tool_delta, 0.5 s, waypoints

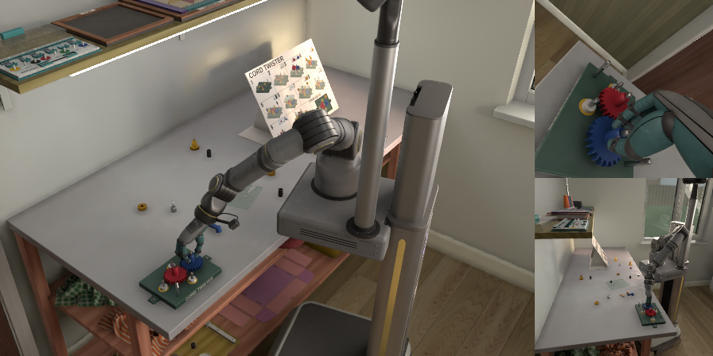R -203 1056 1162, -4 100 3, -85 -2 -52, 11, tips 12 26 105, 20 50 105, 5 51 106. Base. Camera 1110, 0 57 82, 100 0 0

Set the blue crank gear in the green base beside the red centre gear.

R500500500500500500510t500493500i500507500m500508500 B500500500
